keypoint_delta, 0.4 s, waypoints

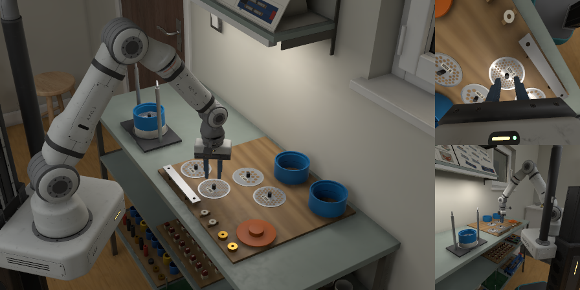R -10 1027 1411, 0 100 1, -100 0 8, 28. Base. Camera 1099, 0 54 84, 100 0 0

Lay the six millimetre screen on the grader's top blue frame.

R504545506 B500500500
